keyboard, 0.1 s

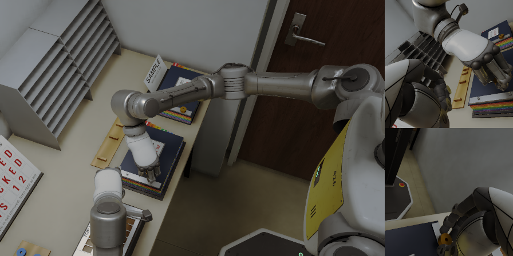R -52 1036 555, -1 100 0, 42 0 -91, 14, tips 16 35 134, 25 65 135, 7 64 135, -11 47 60. L -136 968 458, -5 96 26, 20 27 -94, 0, tips 25 -68 94, 24 -58 109, 6 -43 69, -11 -41 63. Base. Camera 1128, 6 82 57, 100 -8 0

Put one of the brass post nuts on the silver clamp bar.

R> d1 f4 s3 q1 x14 thumb 0 1 0
